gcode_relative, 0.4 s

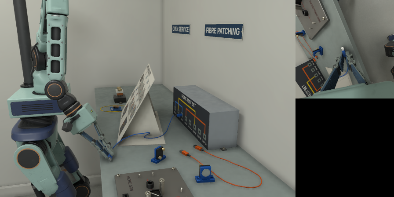R 250 -317 26, 55 -10 -83, -81 15 -56, 9. Base. Camera 226 -1198 460, 19 95 -27, 98 -20 -1

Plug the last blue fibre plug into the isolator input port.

G91 G1 X-4.9 Y0.3 Z2.3 A-0.3 B-1.5 C0.0 S24.8
